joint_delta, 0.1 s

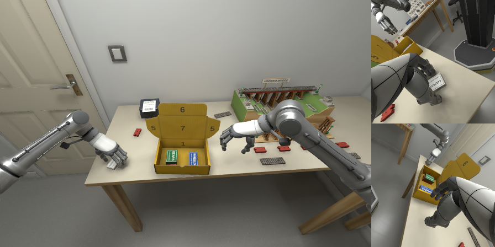R joints 27 54 -21 125 82 -74 -18, 536 -207 988, 2 8 -100, 30 95 8, 59, tips 12 13 134, 25 88 136, 6 89 135, -11 89 131. L joints 35 54 -32 92 100 -87 -77, 569 324 869, 0 0 -100, 29 96 0, 67, tips 12 -9 134, 25 -92 135, 7 -93 136, -11 -93 132. Torso joints 773. Base. Camera 140 -2 1479, 75 -2 -66, -2 -100 0

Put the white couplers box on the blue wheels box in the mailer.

R500500500500500500500501t500500500i500500500m500500500 L500500500501499501501498t500498500i500502500m500502500r500501500 B500500500
